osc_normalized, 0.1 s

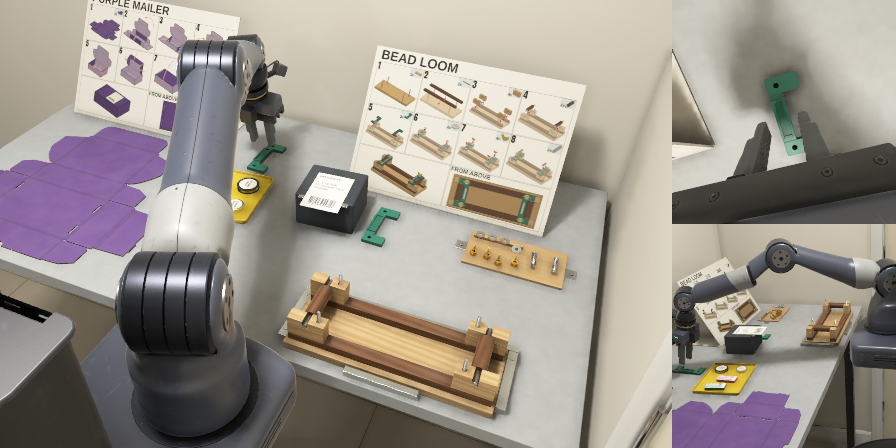R 723 254 57, 20 -1 -98, -3 -100 0, 34. Base. Camera -317 -341 789, 72 28 -64, 38 -92 2

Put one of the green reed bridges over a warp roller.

[-0.004, 0.009, -0.051, 0.000, 0.000, 0.000, 0.39, 0.000, 0.000, 0.000]
